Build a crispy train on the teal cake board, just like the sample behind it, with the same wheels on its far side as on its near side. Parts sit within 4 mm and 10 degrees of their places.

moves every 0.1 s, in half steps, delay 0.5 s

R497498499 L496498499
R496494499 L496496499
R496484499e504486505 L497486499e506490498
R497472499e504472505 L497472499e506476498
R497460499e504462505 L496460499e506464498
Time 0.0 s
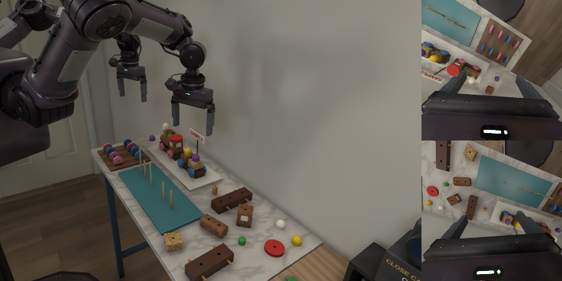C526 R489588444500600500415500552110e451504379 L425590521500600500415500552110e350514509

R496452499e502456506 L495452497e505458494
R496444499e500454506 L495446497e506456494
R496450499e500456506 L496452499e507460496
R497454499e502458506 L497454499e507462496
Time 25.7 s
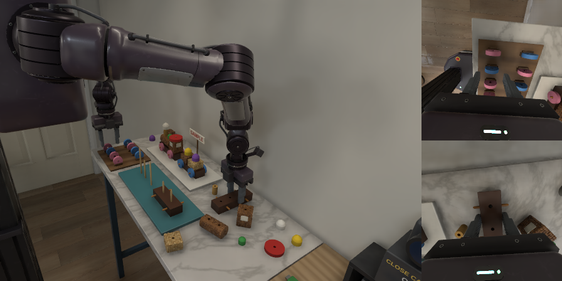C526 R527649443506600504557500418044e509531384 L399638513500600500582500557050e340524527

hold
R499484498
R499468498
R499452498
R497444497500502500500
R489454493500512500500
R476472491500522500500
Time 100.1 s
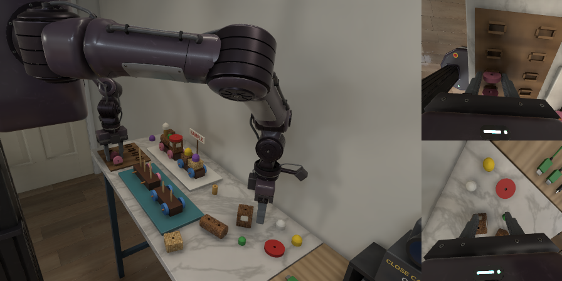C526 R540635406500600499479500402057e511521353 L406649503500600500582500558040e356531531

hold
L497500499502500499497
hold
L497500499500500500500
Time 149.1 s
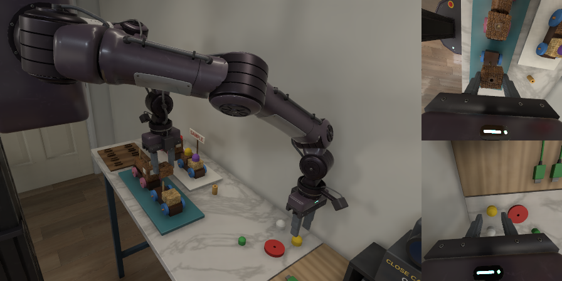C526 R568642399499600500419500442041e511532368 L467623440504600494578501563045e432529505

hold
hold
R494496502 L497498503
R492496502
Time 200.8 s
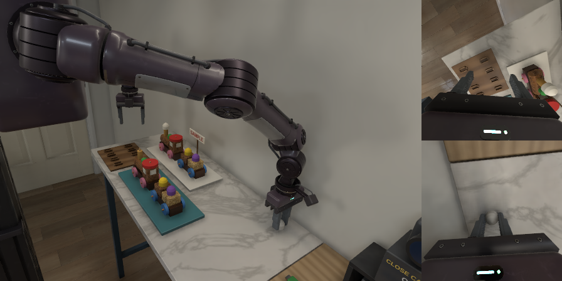C526 R558650414501600501418501442027e510537375 L418623535500600499600501510080e352519532

R414468546e502474499
R406470548
R405472550
R406476548
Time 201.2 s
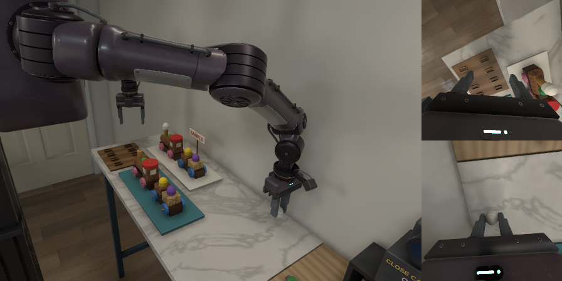C526 R554639416501600501418501442027e512529369 L418623535500600499600501510080e352519532

R408476547
R407476550
R407476550e498496542
R407478550e495496552 Le508500500
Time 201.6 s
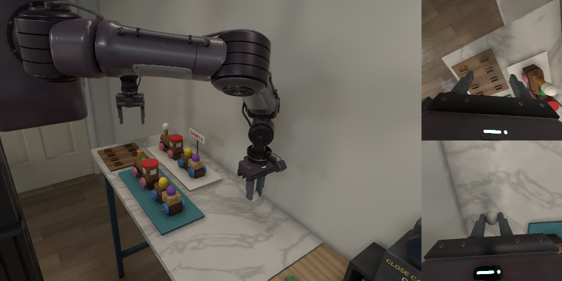C526 R535632426501600501418501442027e512523366 L418623535500600499600501510080e353518532

R407478550e494502554
R406480548e490502557
R406482548e487504565
R407478550e482502570
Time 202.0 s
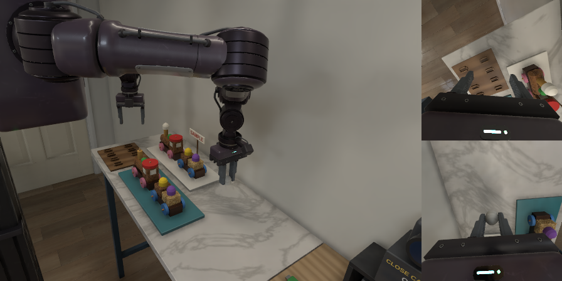C526 R515627438501600501418501442027e512523370 L418623535500600499600501510080e353518532

R407480550e477504574
R408482547
R406482548501500502500e467492575
R406484548e458484582
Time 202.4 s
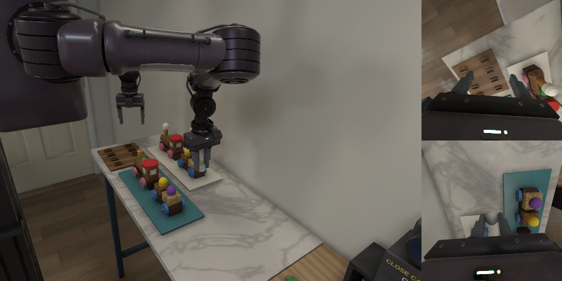C526 R494623449501600501418501442027e511522382 L418623535500600499600500510080e353519532

R405484550e450484582
R405486550e441480581
R408490547e439484575
R417494542
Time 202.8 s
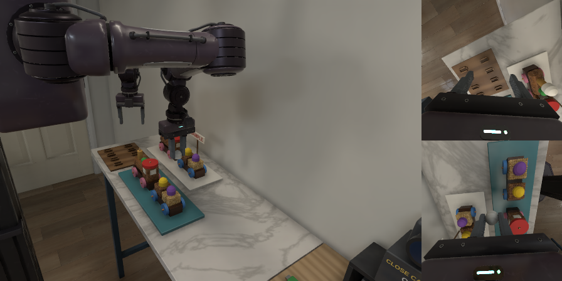C526 R473619460500600500418501442027e506523397 L418623535500600499600500510080e352519532

R429500534
R455510522
R480516508
R496510499
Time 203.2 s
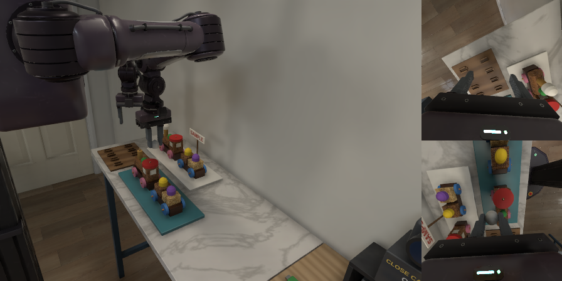C526 R452616472500600500418500442027e495519415 L418623535500600499600500510080e353518532

hold
hold
hold
R497506497
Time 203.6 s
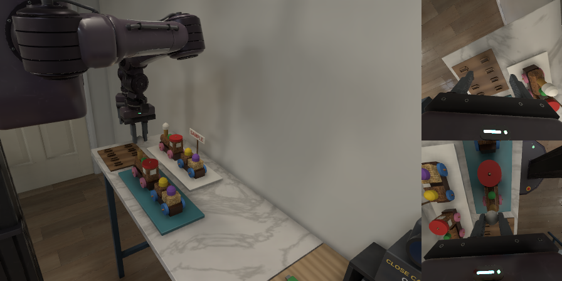C526 R439617479500600500418500442027e484520426 L418623535500600499600500510080e353518532

R497514497499500498500
R499518496
R499516496
R499514496
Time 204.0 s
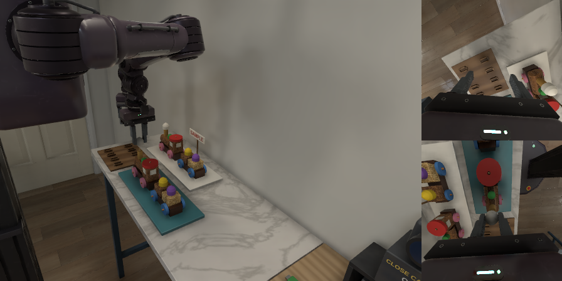C526 R439618479500600501418500442027e483521426 L418623535500600499600501510080e353518532

R499514496
R499514496
R499510496
R501506496
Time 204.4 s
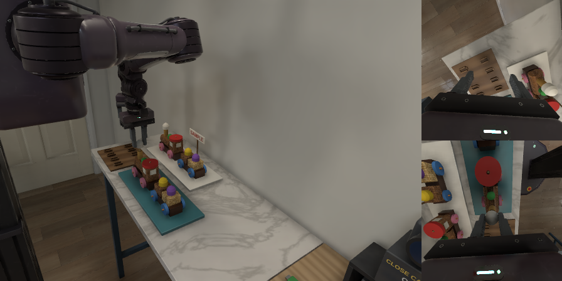C526 R439621479501600500418501442027e482522427 L418623535500600499600500510080e353518532

hold
hold
R499500498498500501515
hold
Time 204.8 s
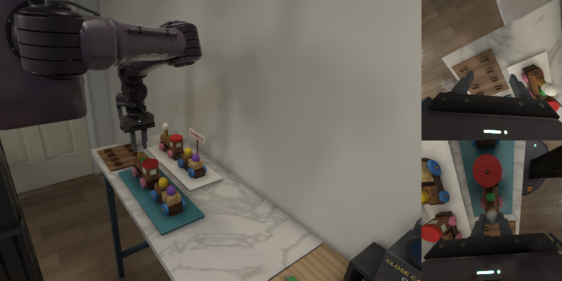C526 R439624479501600500418501442027e482524427 L418623535500600499600500510080e353518532

hold
hold
hold
R501498496
R501492496
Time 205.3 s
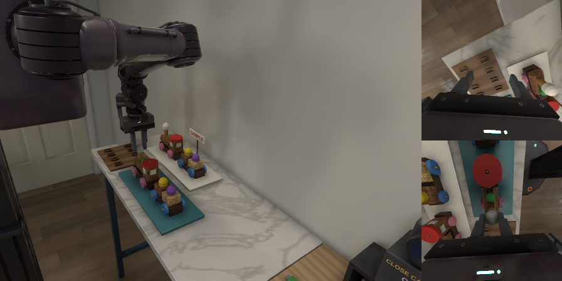C526 R439625479500600500418500442028e481525427 L418623535500600499600500510080e353518532

R499480496
R501464496
R505448494501500502500
R515448481501500502537e524464482
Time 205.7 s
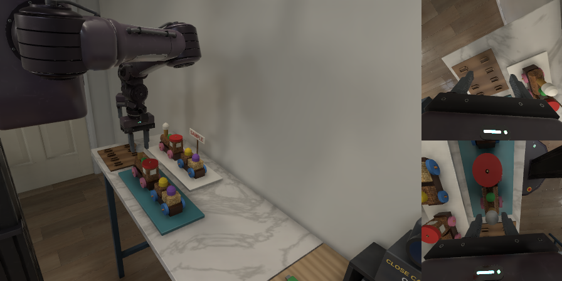C526 R439625479500600499418500442043e481525427 L418623535500600499600501510080e353518532

R533458458e536452468
R552470438e548454452
R565480426e553466440
R568490422
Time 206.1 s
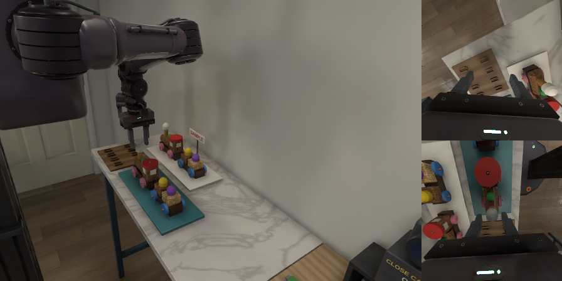C526 R439619478500600500418500442043e482523427 L418623535500600499600500510080e353518532

R569494420
R569496420
R568500421
R568502422e532488415
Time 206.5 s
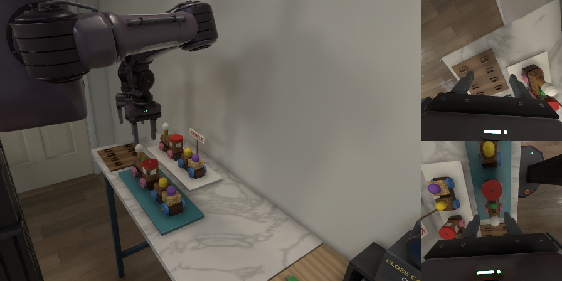C526 R448611469500600500418500442060e491514419 L418622535500600499600500510080e353519532

R568504422e527490412
R569504420e523504405
R569506420
R569508420
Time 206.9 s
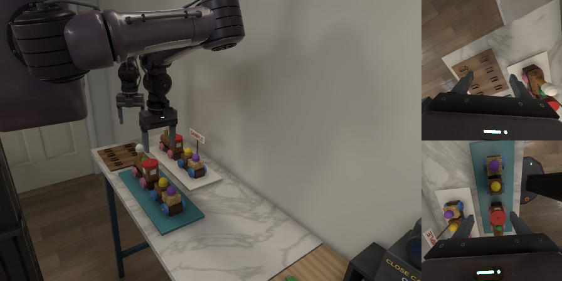C526 R464610452499600500418499442080e503510401 L418623535500600499600501510080e353518532

R570508422
R568510421
R568510421
R568512422
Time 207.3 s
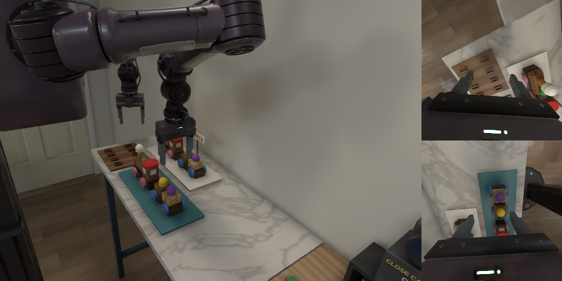C526 R479611435499600500418499442080e510509380 L418623535500600499600500510080e353518532

R568516422
R563520426e477528432
R557524434
R541524450
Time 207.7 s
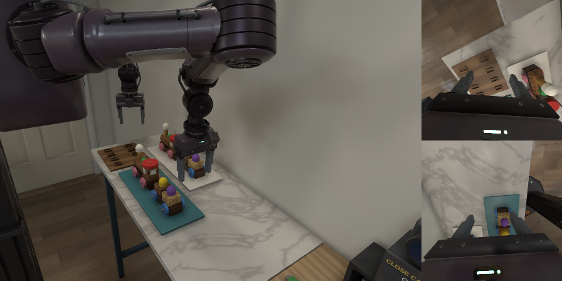C526 R495613418499600500418499442080e511510357 L418623535500600499600500510080e353518532

R521522475
R505518490
hold
R498500501
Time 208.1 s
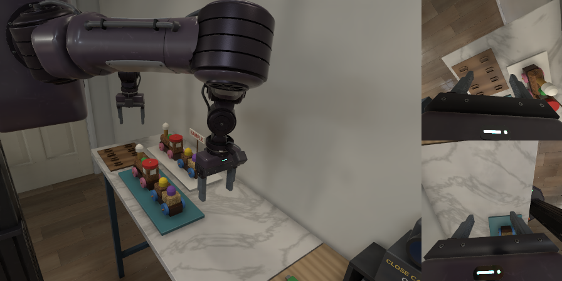C526 R509618402499600500418499442080e506514338 L418623535500600499600500510080e353519532

hold
hold
hold
hold
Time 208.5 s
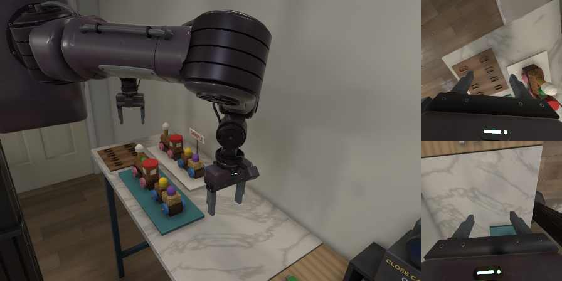C526 R514622397499600500418499442080e504516333 L418623535500600499600501510080e353519532

R498498501
hold
hold
hold
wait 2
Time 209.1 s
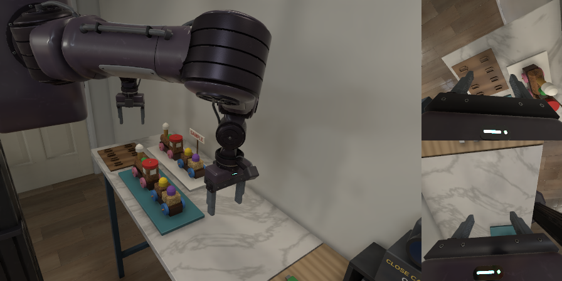C526 R514622397499600500418499442080e504516333 L418623535500600499600501510080e353519532

hold
hold
hold
hold
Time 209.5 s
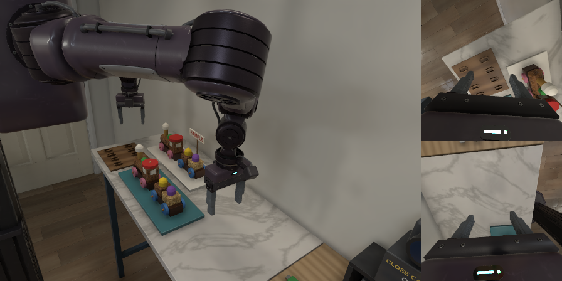C526 R514622397499600500418499442080e504516333 L418623535500600499600501510080e353519532

hold
hold
hold
hold
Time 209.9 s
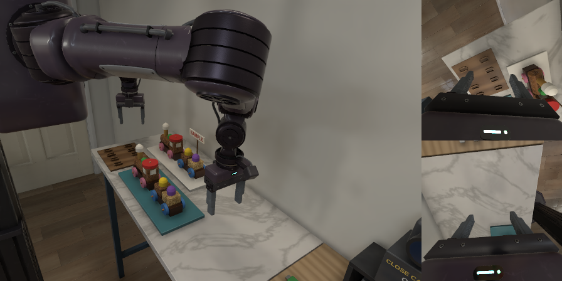C526 R514622397499600500418499442080e504516333 L418623535500600499600501510080e353519532

done
